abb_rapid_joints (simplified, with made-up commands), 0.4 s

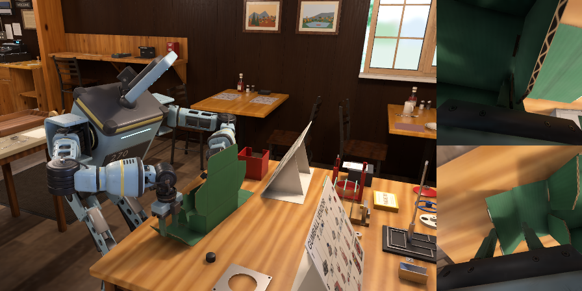R joints 121 42 -94 94 92 -83 50, 551 -213 65, -1 7 -100, -3 100 7, 51. L joints 116 33 -96 102 64 -75 73, 570 138 17, 32 0 -95, 0 100 0, 3. Torso joints 328. Base. Camera 1292 -990 759, -54 77 -34, 82 57 1
T_ROB_R: MoveAbsJ [121.4,41.8,-93.6,94.4,91.8,-83.3,50.4], v10, fine, tool0;
T_ROB_R: g_MoveTo 51.1;
T_ROB_L: MoveAbsJ [115.7,33.4,-96.5,101.8,64.3,-75.2,73.2], v10, fine, tool0;
T_ROB_L: g_MoveTo 2.6;
Set_torso [328.4];
Set_base [0.0,0.0,0.0];

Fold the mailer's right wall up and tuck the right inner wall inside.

T_ROB_R: MoveAbsJ [120.4,37.6,-94.8,93.5,89.0,-83.6,54.0], v80, fine, tool0;
T_ROB_R: g_MoveTo 13.7;
T_ROB_L: MoveAbsJ [114.8,33.1,-97.0,100.6,64.0,-74.1,72.6], v20, fine, tool0;
T_ROB_L: g_MoveTo 3.4;
Set_base [0.0,-0.1,0.0];
